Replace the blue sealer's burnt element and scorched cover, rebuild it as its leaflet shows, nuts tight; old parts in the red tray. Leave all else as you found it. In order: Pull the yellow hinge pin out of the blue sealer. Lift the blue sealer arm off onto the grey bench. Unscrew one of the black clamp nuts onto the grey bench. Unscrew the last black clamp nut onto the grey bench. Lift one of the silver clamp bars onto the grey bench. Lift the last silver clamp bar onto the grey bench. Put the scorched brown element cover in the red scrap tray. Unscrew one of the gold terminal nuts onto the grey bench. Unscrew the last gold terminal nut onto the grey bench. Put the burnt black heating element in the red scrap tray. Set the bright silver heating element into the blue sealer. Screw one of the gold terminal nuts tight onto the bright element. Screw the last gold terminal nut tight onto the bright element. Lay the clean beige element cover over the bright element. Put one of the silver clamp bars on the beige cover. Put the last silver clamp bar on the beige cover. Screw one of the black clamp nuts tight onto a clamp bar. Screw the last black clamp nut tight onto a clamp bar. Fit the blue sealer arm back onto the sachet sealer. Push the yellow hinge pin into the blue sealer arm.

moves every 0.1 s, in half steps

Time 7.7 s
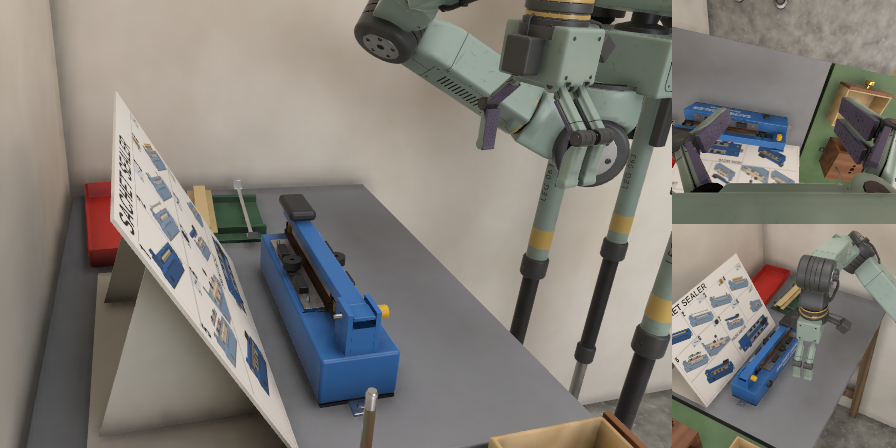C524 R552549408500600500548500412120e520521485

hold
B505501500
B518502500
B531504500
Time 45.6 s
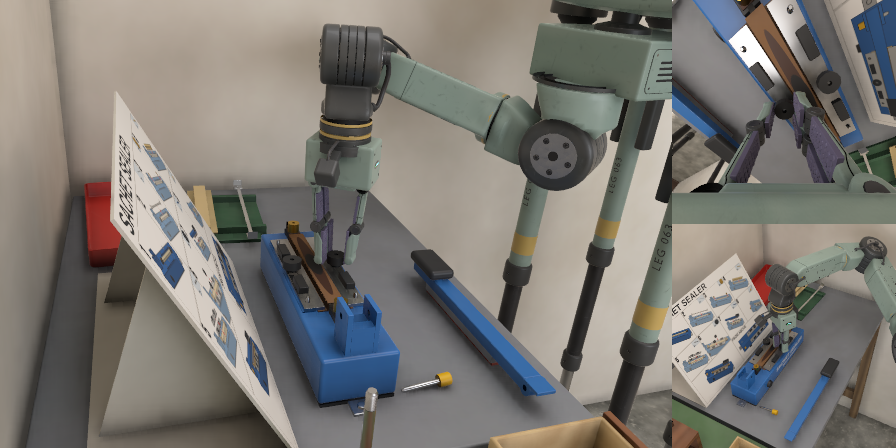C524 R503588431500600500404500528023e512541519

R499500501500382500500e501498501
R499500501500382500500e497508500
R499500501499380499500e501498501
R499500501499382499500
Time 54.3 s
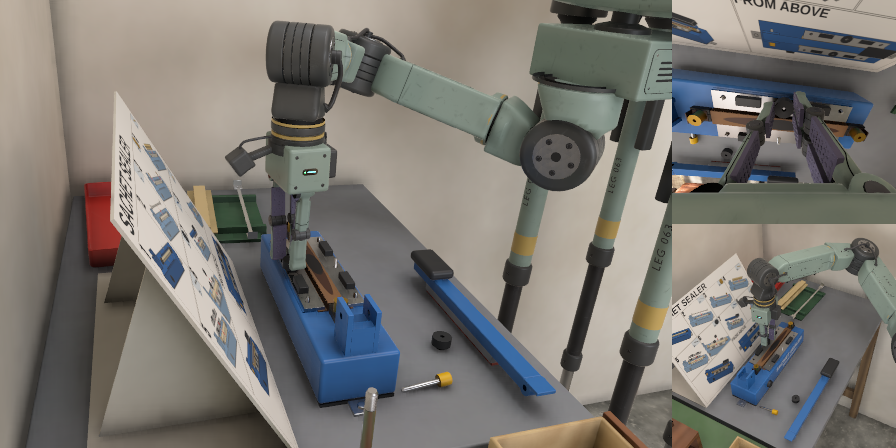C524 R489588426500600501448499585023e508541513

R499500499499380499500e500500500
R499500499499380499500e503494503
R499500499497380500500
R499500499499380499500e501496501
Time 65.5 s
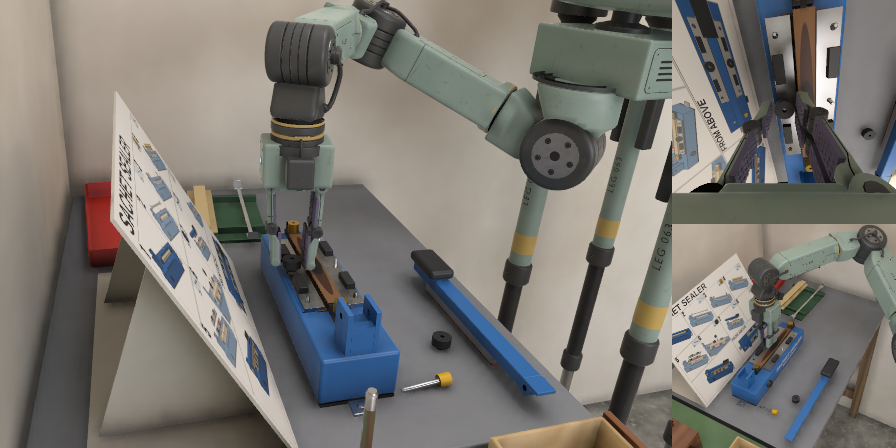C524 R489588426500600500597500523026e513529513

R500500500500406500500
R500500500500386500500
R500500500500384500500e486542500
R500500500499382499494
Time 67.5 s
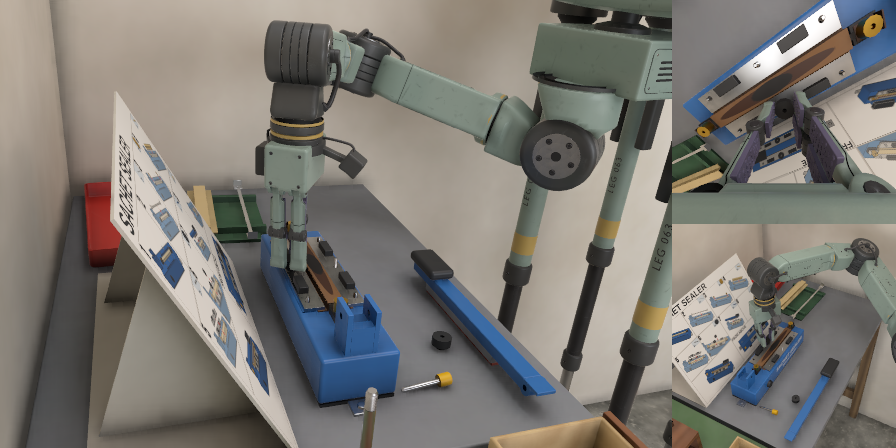C524 R489588426501600500486500401023e508542513

R499500499499378501500e503494503
R499500499497378500500
R499500499497380500500
R499500499499382499500
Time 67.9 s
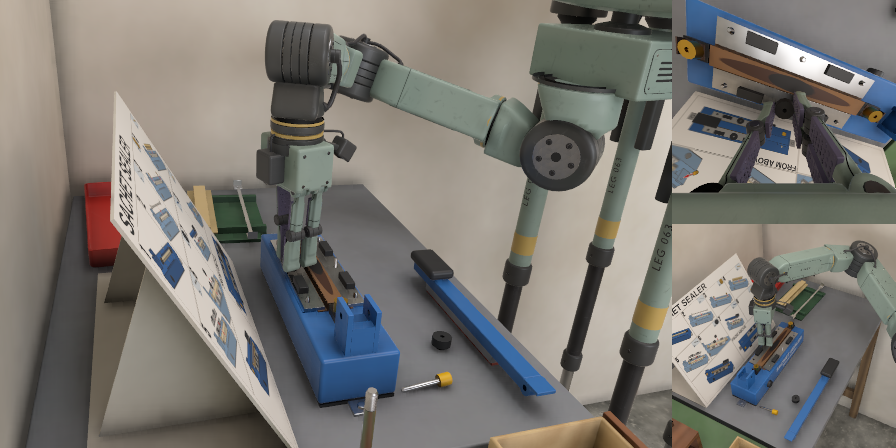C524 R489588426500600500568500427023e508544513

R499500499500390500500
R500500500499430501500
hold
R500500500500496500500
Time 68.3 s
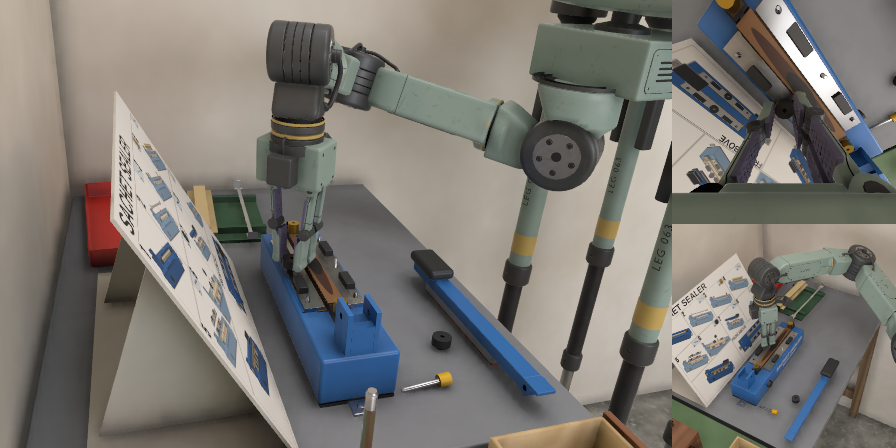C524 R489588426500600500592500461022e507548512

hold
hold
R500500500500548500510
R500500500500598500506e508470506
R500500500500618500500
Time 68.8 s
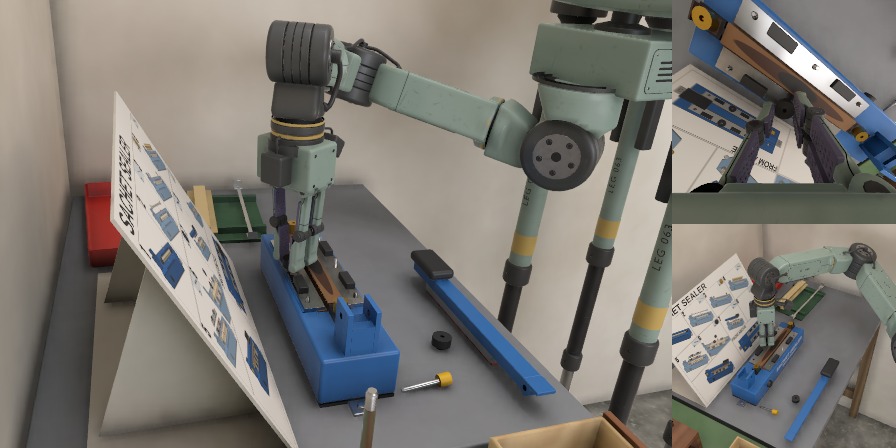C524 R489588426500600500573500432026e508545513

R500500500500618500500
R500500500500618500500
R500500500500618500500
R500500500500618500500
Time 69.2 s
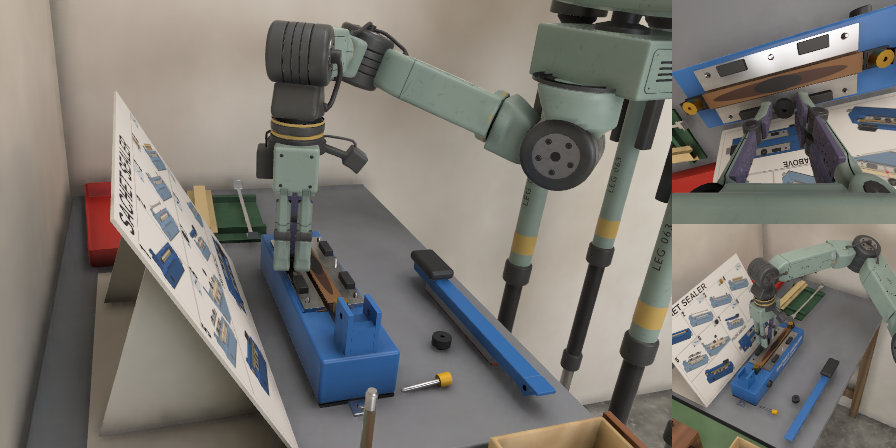C524 R489588426500600500495500400029e510538513

R500500500500618500500
R500500500500618500500
R500500500500620500500e506486500
R500500500500618500500
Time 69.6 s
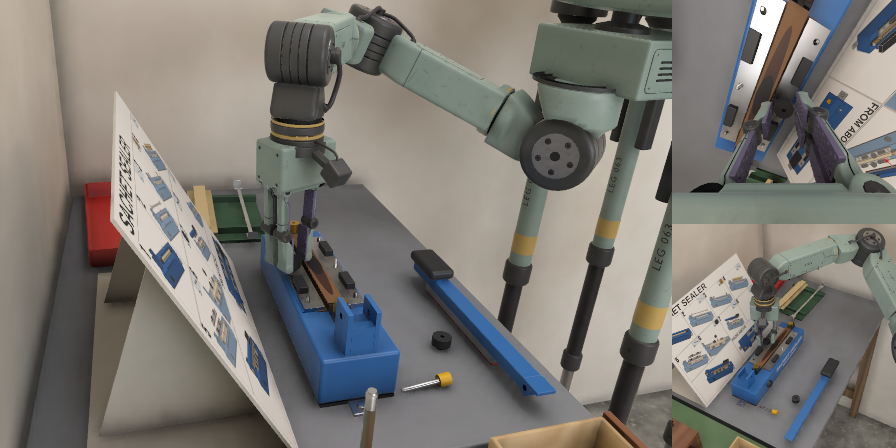C524 R489588426500600500427500432029e512532513

R500500500500618500500e501496499
R500498500500618500500e500502500
R500500497500620500500e496512501
R500500500500618500500e499504501
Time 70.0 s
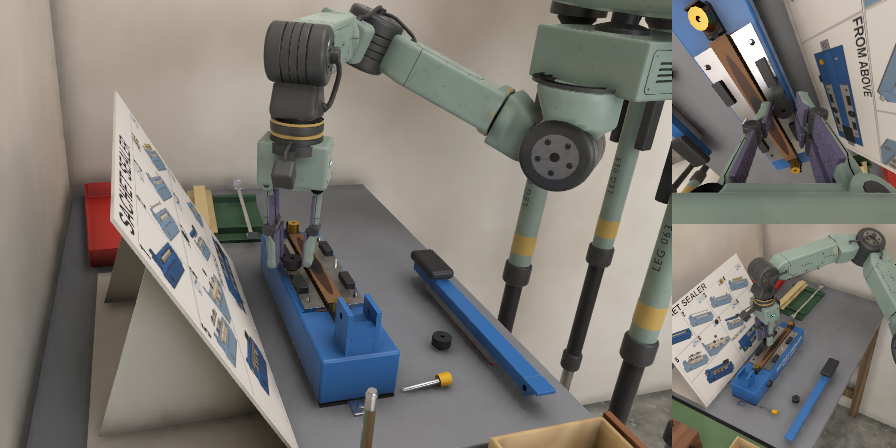C524 R489588426500600500401500513029e512532513

R500500500500620500500e503492500
R500500500500620500500e501498501
R500500500500620500500e501496499
R500502500501618499500e497504497
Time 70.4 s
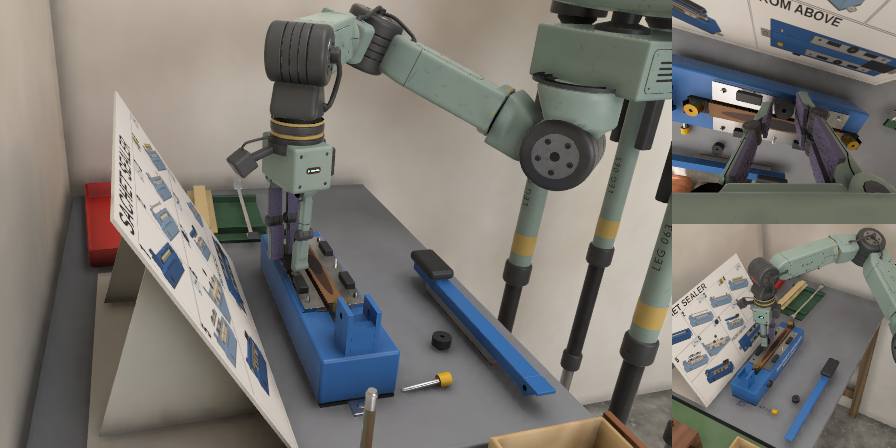C524 R489588426500600499446501584029e512531514

R500500500501620499500e500496497
R500500500500618500500e497508500
R500500500501620501500e501498501
R500500500501620501500e499504499
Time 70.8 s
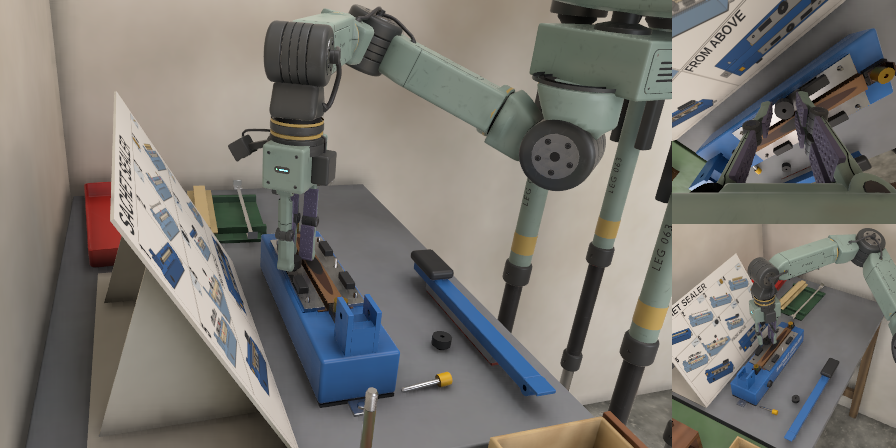C524 R489588426500600500542500591029e512532514

R500500500501618499500e500500500
R500500500500618500500
R500500500501612501500
R500500500500570500500
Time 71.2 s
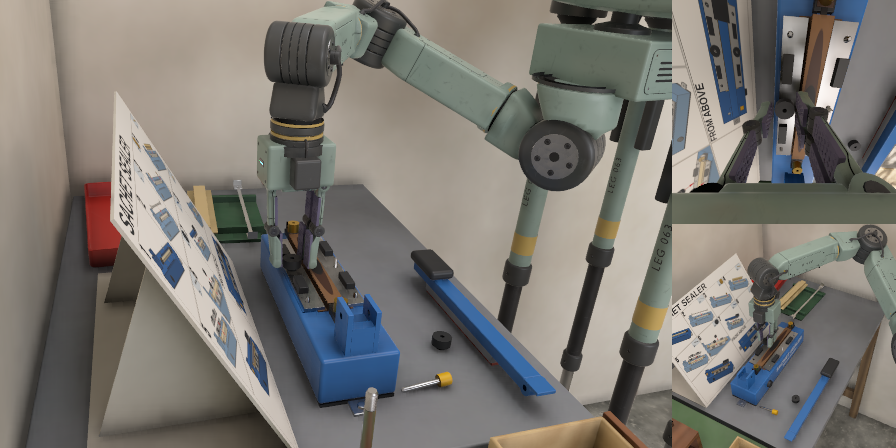C524 R489588426500600500596500528029e514527513

R500500500
R500500500500504500500
hold
R500500500
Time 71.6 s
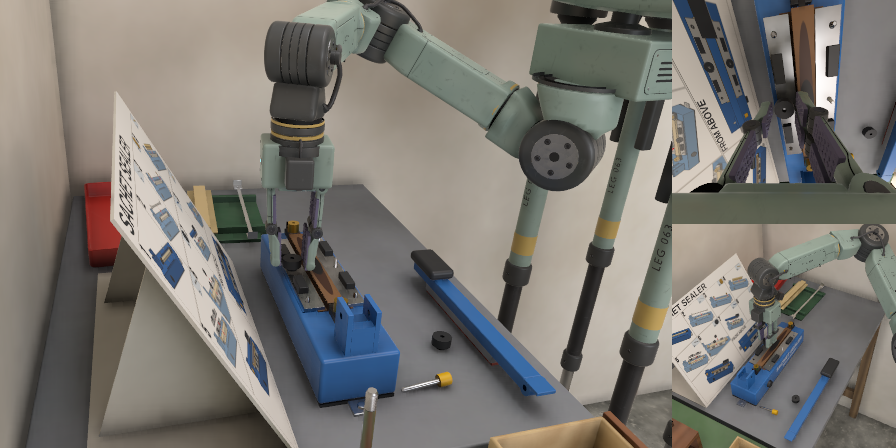C524 R489588426500600500599500517029e514526513

R500500500500492500490
R500500500500450500500
R500500500499406499500e484540504
R500500500499386499500
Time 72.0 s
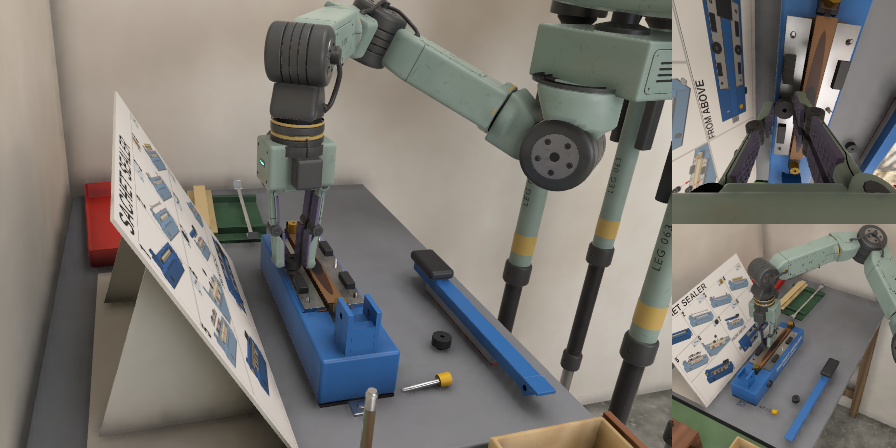C524 R489588426500600500587500550023e513530513

R500500500500382500500
R500500500500382500500
R500500500500382500494
R500500500500380500500
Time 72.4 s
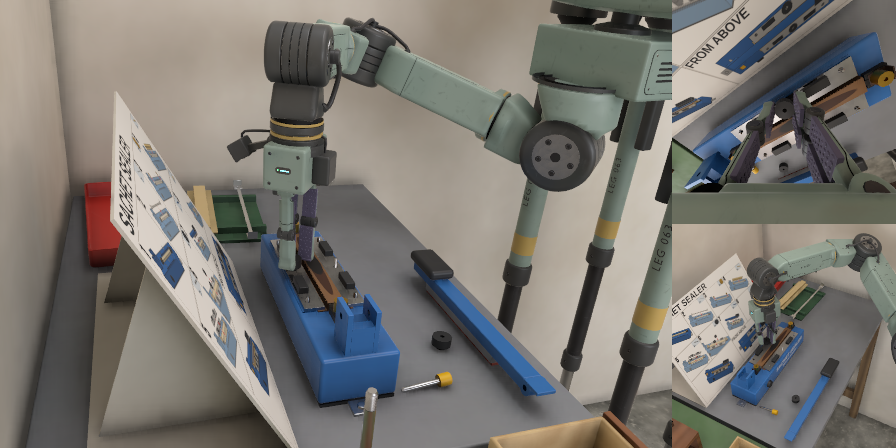C524 R489588426500600500517500598023e510538513

R499500501497380500500
R499500501499380499500e496516501
R499500501499380499500e499506501
R499500501499382501500
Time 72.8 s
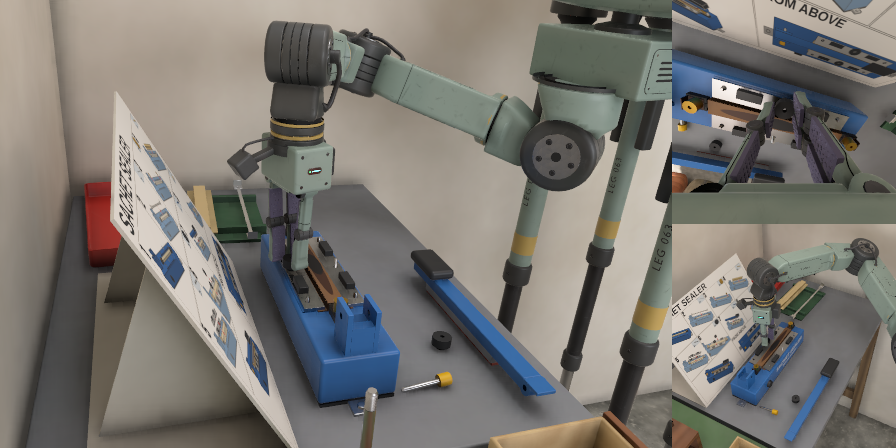C524 R489588426501600500435500576023e508542513

R499500501499380501500e503494503
R499500501500380500500
R499500501500380500500e500502500
R497500500499380499500e503494503
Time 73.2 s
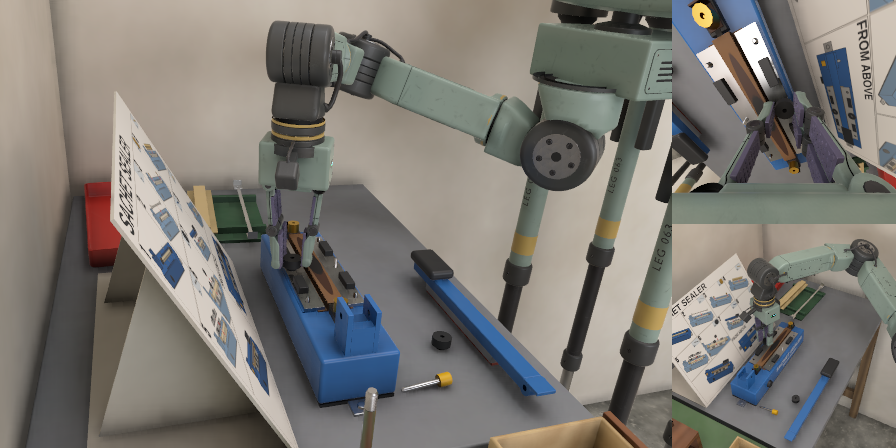C524 R489588426500600500400500498023e508543513

R497500500499380499500
R497500500500382500500e501494501
R497500500500382500500e501494501
R499500499499380501500
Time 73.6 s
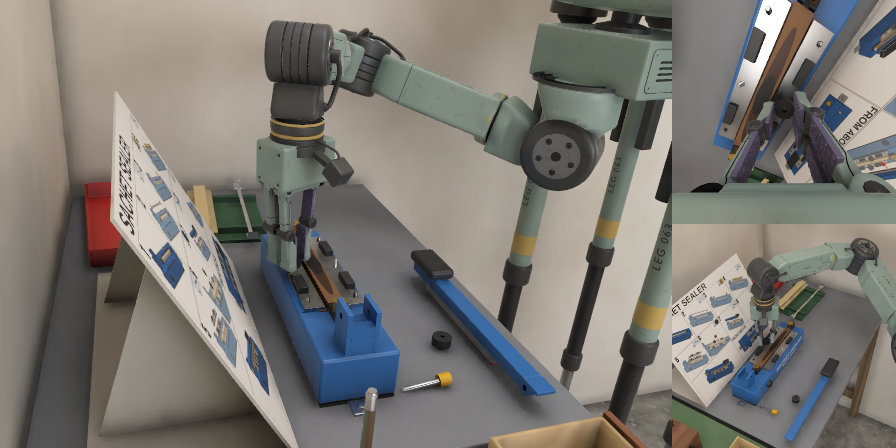C524 R489588426501600500439501421023e508542513

R499500499497382500500e501498501
R499500499500382500500e503490500
R499500499500384500500e500500500
R500502500499382499500e501496501
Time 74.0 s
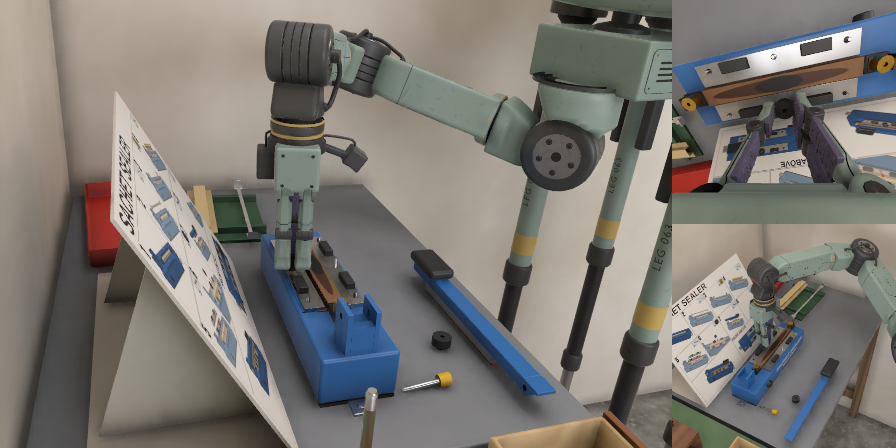C524 R489588426500600500521500402023e508542513

R500500500497382500500
R500500500499380501500
R500500500500386500500
R500496500500428500500
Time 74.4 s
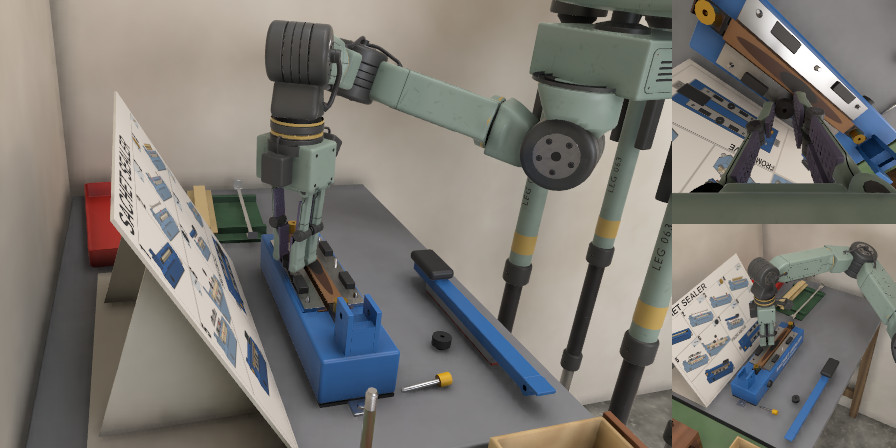C524 R489588426500600500588500453023e507546513

R501490499
R501492499500496500500
hold
hold
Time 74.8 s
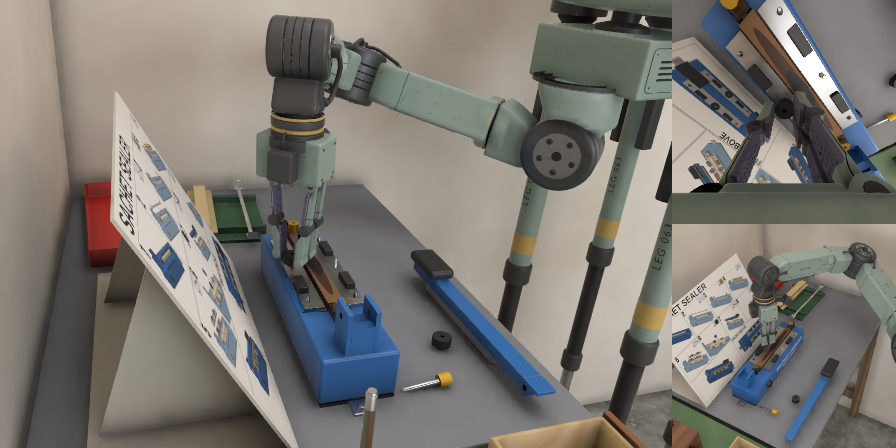C524 R489587426500600500593500463023e507546512

R500488500
R503476503500502500500
R511476514500506500500
R522484532500510500500
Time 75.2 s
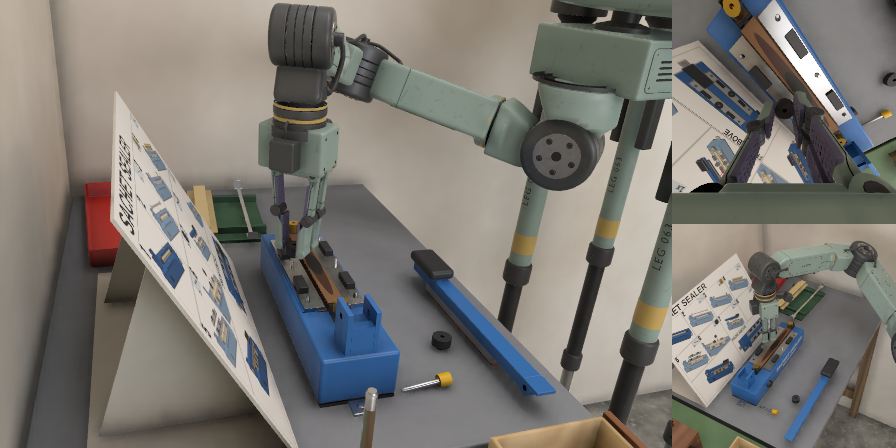C524 R490583427500600500592500461023e508544513

R541492558500516500500
R558496578500524500500e546490577
R570498594501530499500e567480596
R574500601501532499500e588466604
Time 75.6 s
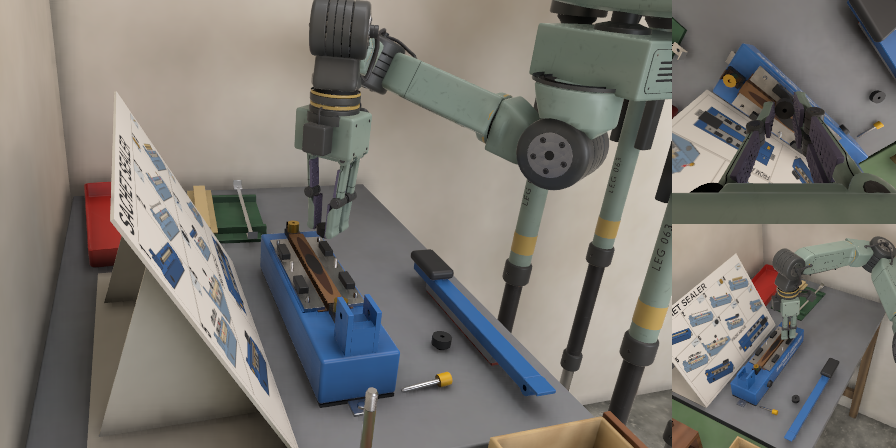C524 R501582442499600500585501447022e518542529

R574514601500532497500e595484603
R570530594500528497500e588514590
R558556575502524496500e573534574
R543574553502518496500e555538552
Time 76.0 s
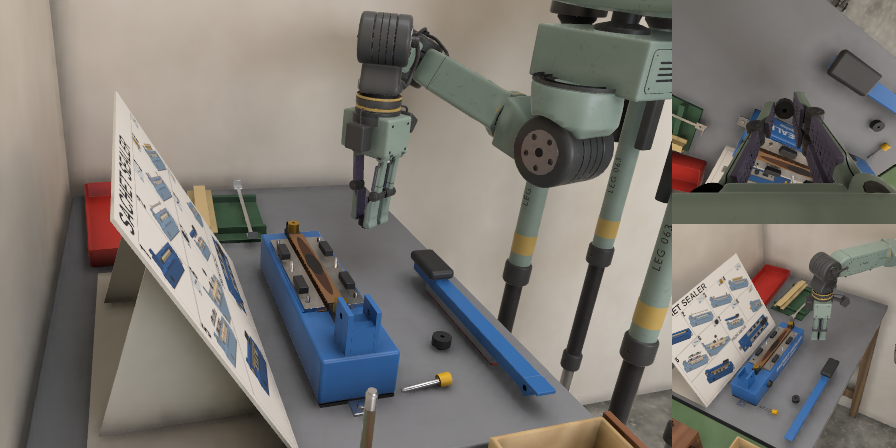C524 R516588462500600499572500430023e537543549

R525582532501510499500
R511574514
R504552504
R501530501
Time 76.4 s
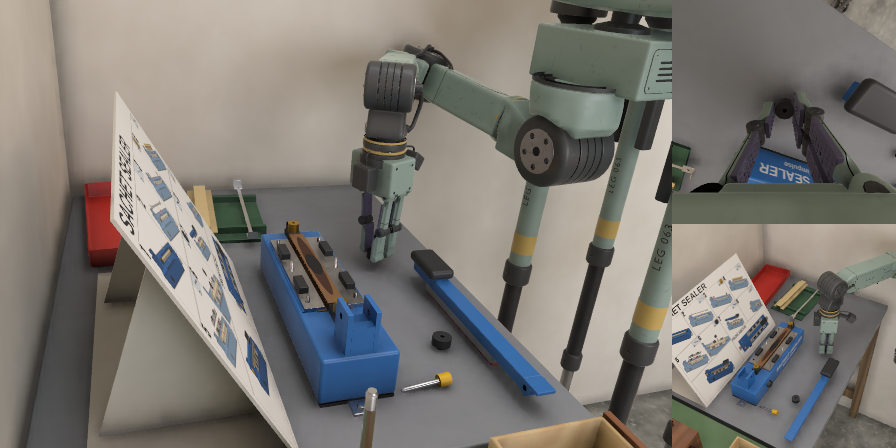C524 R519604466500600500568500427023e541551553

R500510500
hold
hold
R500500500500502500515
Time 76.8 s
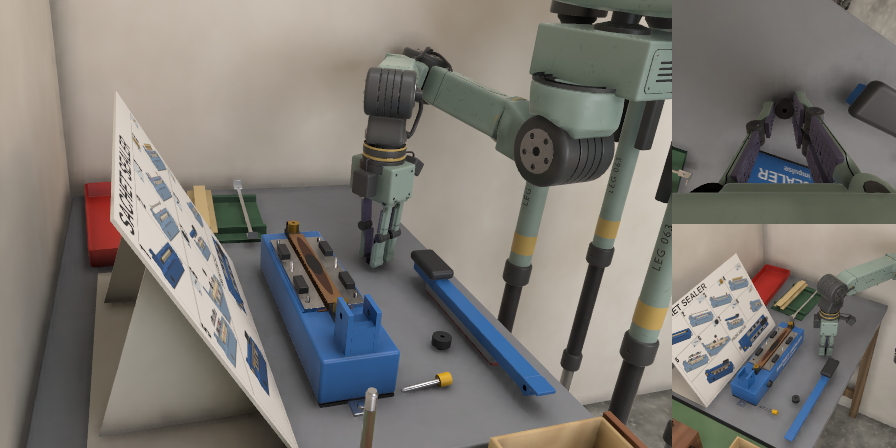C524 R519605466500600500568500427023e541551553

hold
R500500500500500500500
hold
hold
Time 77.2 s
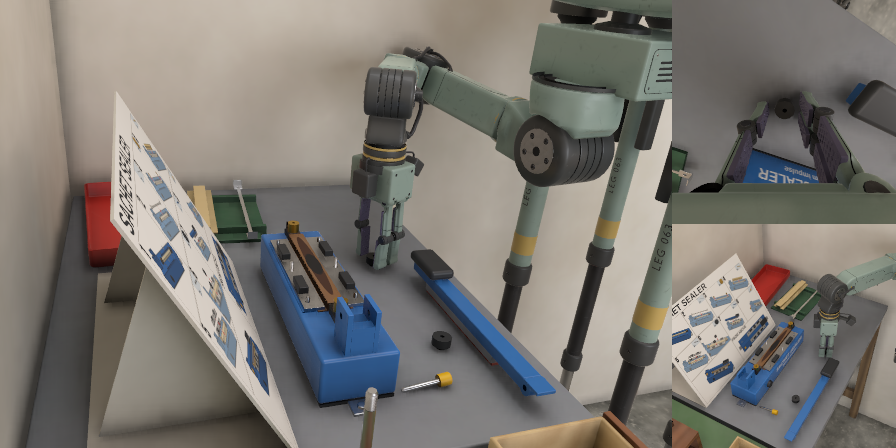C524 R519605466500600500568500427038e541551553

hold
R500492500
R500480500
R493458493500504500500
R485434481500510500500
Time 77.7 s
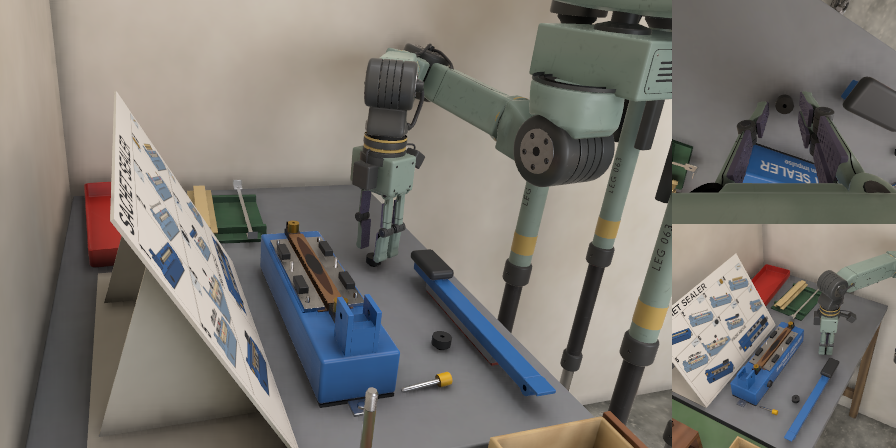C524 R519600466500600500567500426038e541549553

R471422461500520500500
R452422438500532500500
R441440421500542500500e440428422
R438466418500544500500e442442419
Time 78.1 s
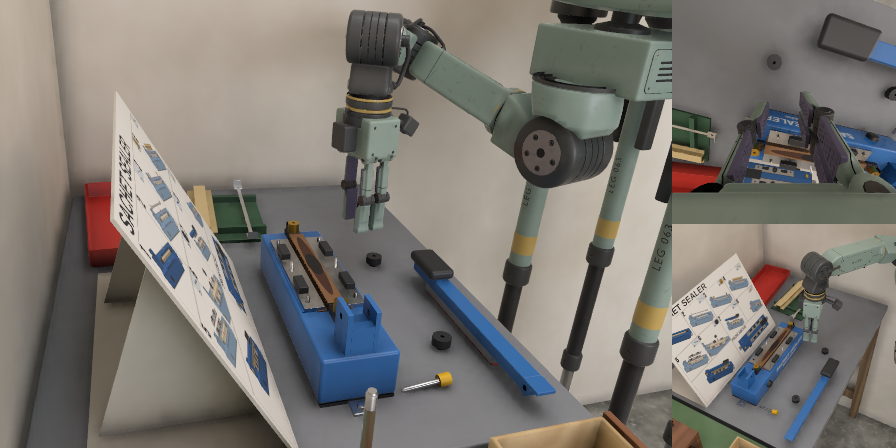C524 R510585454500600500550500413038e531536541

R445484428500538500500e452460430
R463496450500526500500e470476451
R478502471499516501500
R492504488
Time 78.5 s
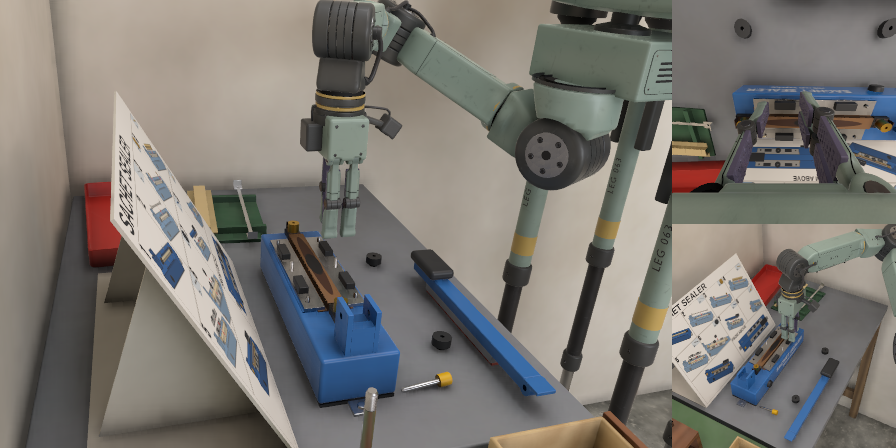C524 R501583442501600500531500405038e523529529

R499514499
R500532500
R499538501
R500528500
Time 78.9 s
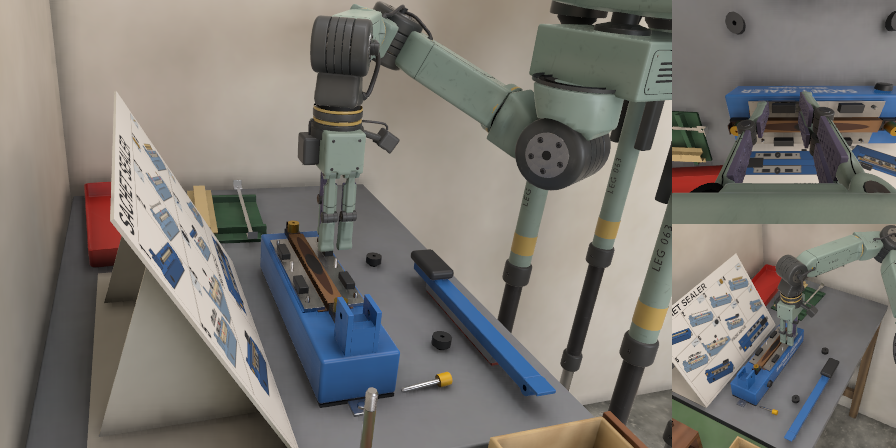C524 R501588442500600500530500405038e522532530

R500516500
hold
hold
hold
hold
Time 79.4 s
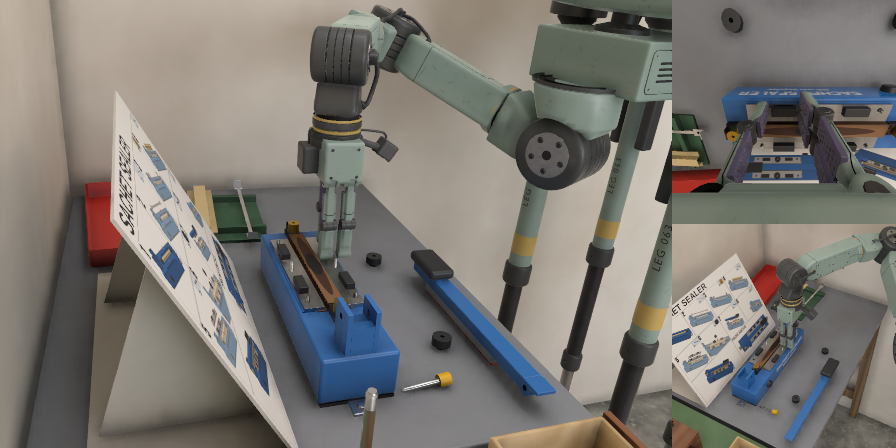C524 R501590442500600500530500405038e522533530

hold
R500500500500500500486
hold
hold
hold
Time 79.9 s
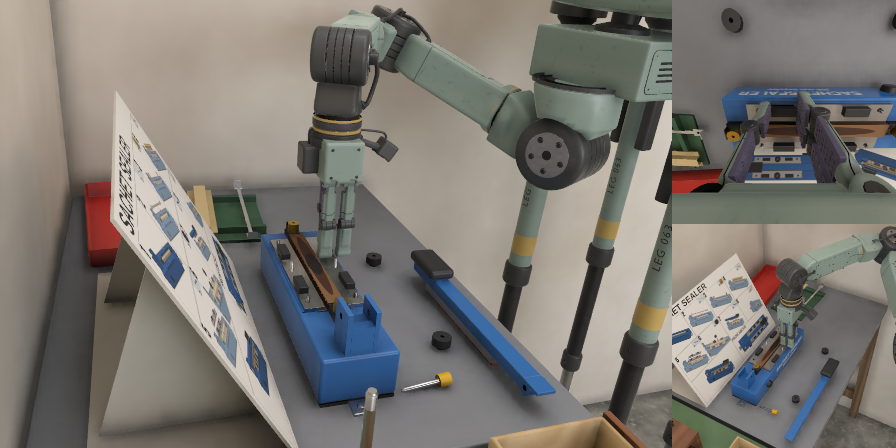C524 R501590442500600500530500405032e522533530

hold
hold
R500500500500500500490
hold
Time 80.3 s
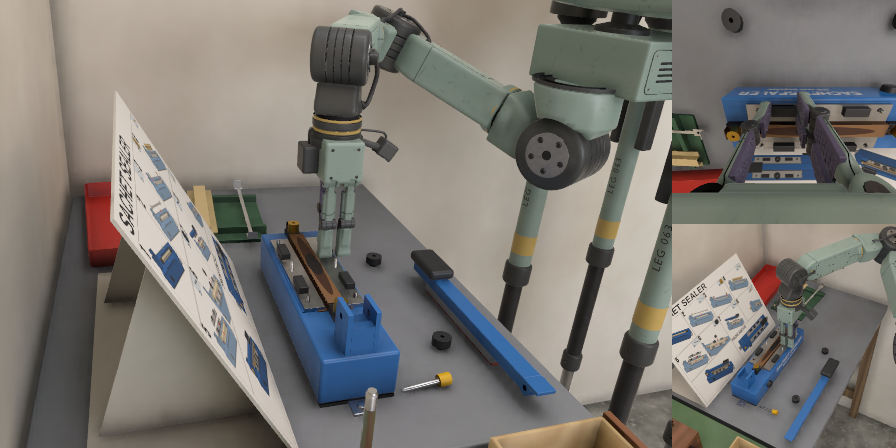C524 R501590442500600500530500405031e522533530

R500492500
R500478500
R504462502
R511448503
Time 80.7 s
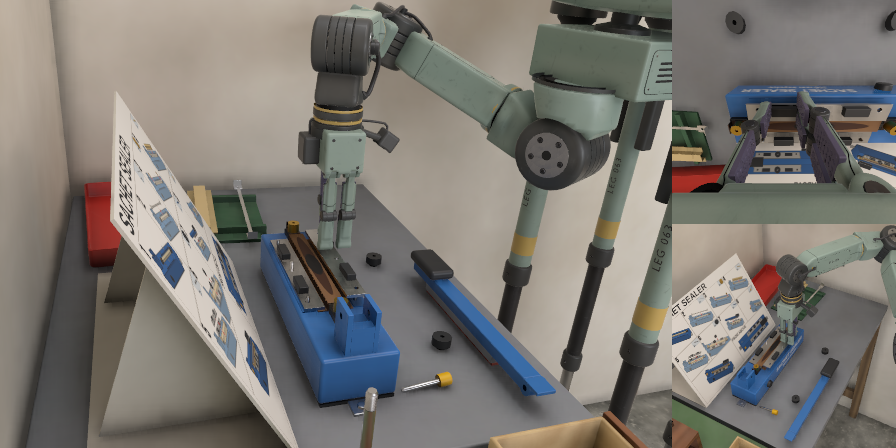C524 R501586442500600500530500405031e523531530

R525466509
R545504515
R558548520
R553574518e512522527
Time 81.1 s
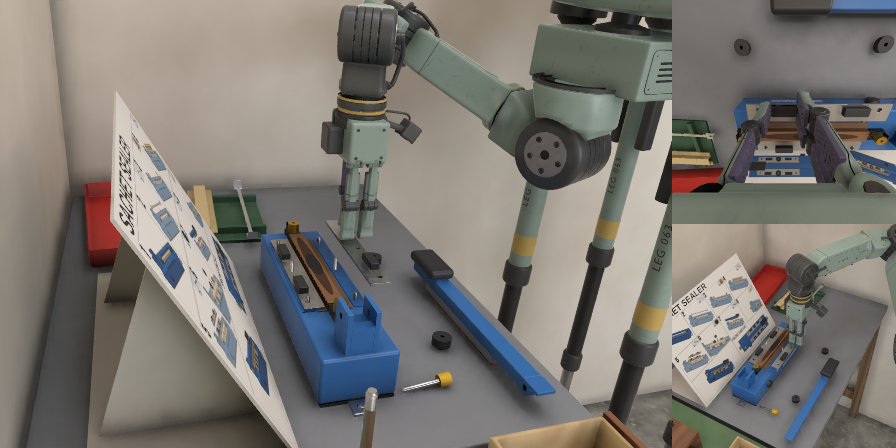C524 R510586445500600500530500405031e526531534

R539586512e504526518
R521584508
R508568503
R503542500
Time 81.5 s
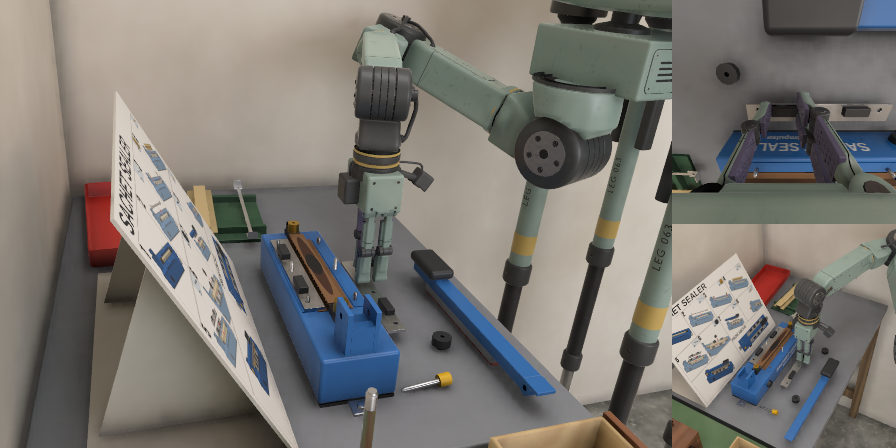C524 R515603447501600500530500405031e526537536

R501520499
R500506500
hold
hold
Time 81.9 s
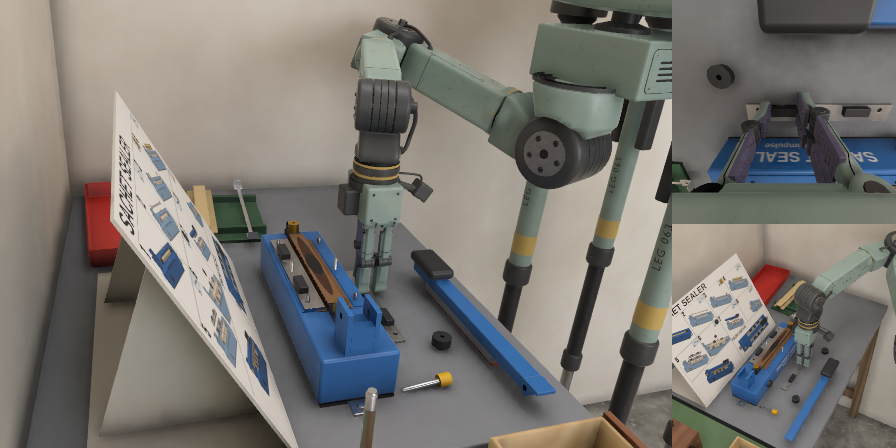C524 R515606447500600500530500405031e525538536

R500500500500500500510
R500500500500500500507
hold
hold
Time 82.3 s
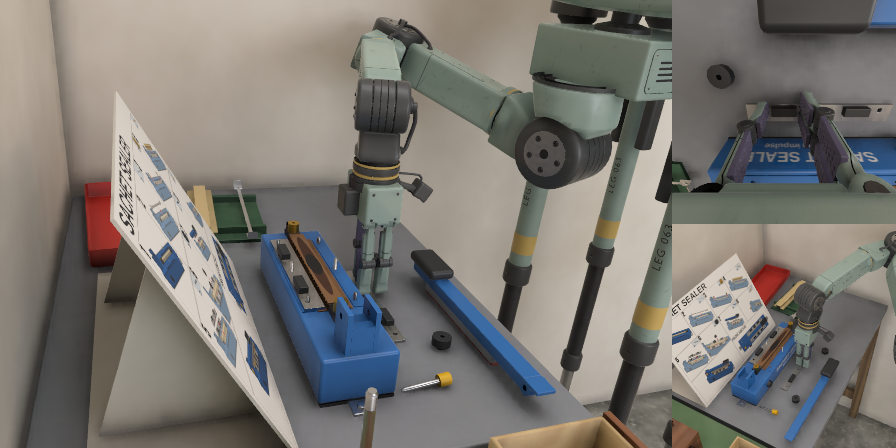C524 R515606447500600500530500405038e525538536

R500492500
R500478500
R494456500
R489432497
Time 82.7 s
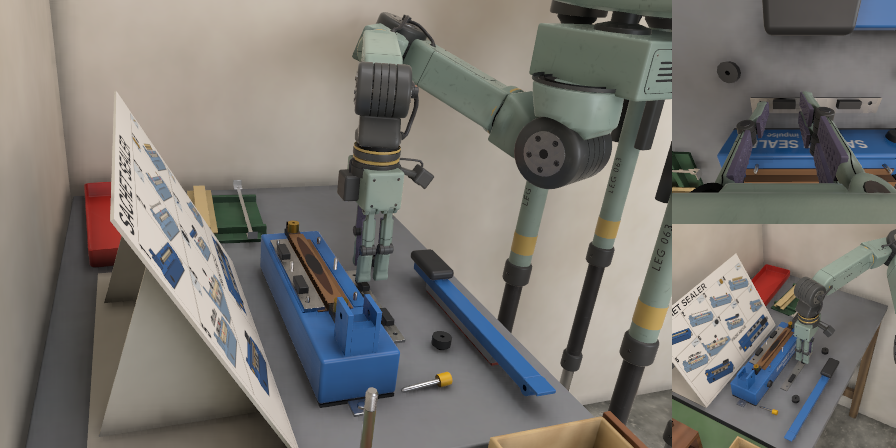C524 R515601447500600500530500405038e526536536

R472420491
R450422482
R421438473
R398464465e464486448
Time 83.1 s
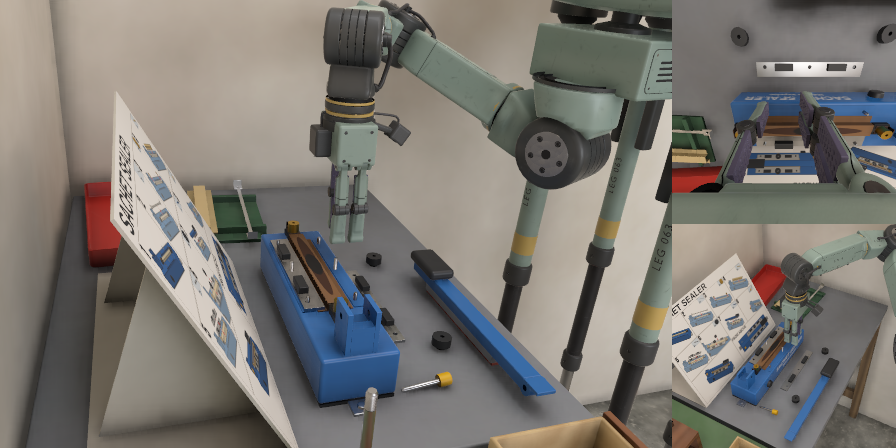C524 R502584442501600500530500405038e524531531

R395484465
R413496472
R438502482
R465502489
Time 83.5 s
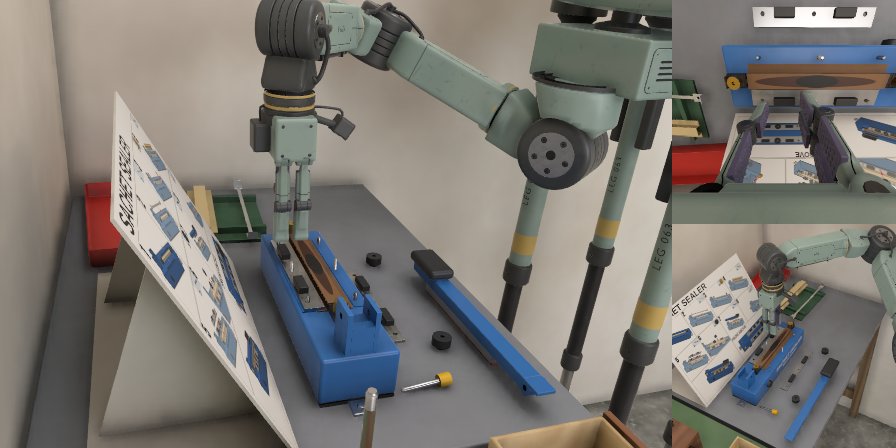C524 R485583437501600500530500405038e517531522

R487508495
R496520498
R499530499
R500536500
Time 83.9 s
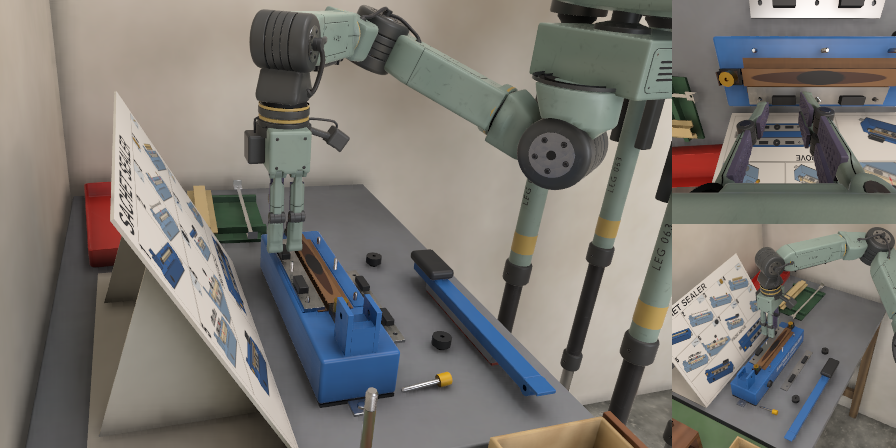C524 R484587437501600500530500405038e516533521

R501528501
R500514500
hold
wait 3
R500500500500500500486
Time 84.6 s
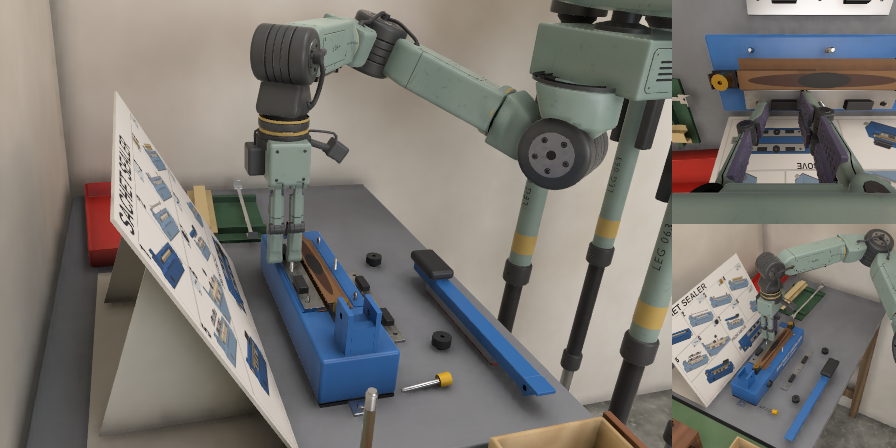C524 R484590437500600500530500405038e515534522

hold
hold
hold
hold
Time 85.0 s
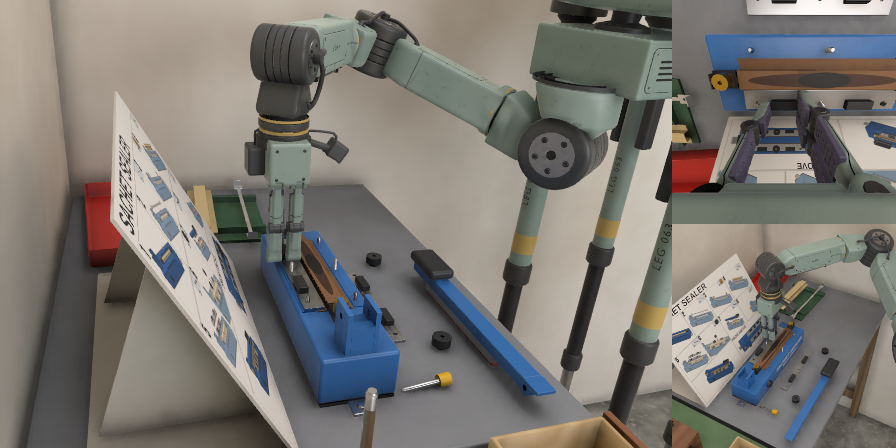C524 R484590437500600500530500405032e515534522

hold
hold
R500500500500500500490
R500492500
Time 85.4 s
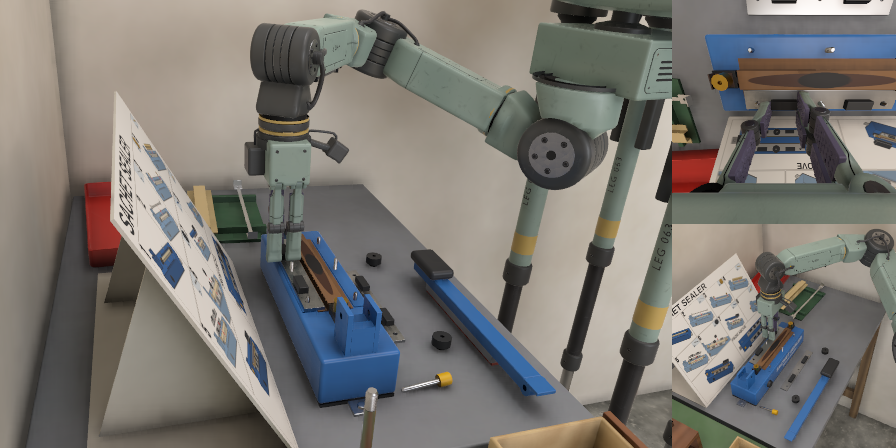C524 R484590437500600500530500405031e515534522

R500478500
R503466500
R507460502
R521466508
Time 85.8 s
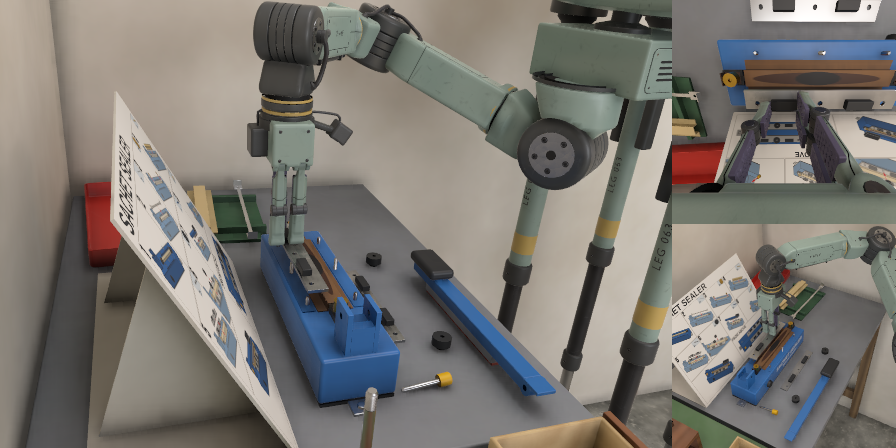C524 R485583437500600500530500405031e516532521

R545482515
R573496524
R601500533e543488551
R612504537e548488553
